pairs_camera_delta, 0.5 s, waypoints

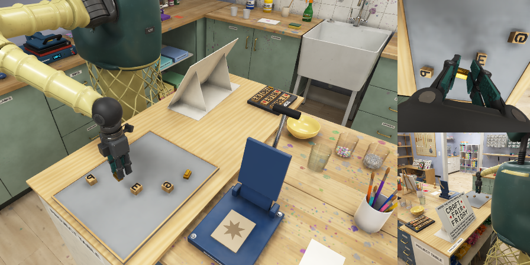R -262 123 937, 0 78 62, 70 44 -56, 25. Base. Camera 770, 0 -79 -62

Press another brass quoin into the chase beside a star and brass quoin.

position x=+69 y=-41 z=+49 rotation rx=+0.0 ry=-0.8 rz=-0.4 grip=-9 | base forward=+0 left=+0 turn_left=+0.0
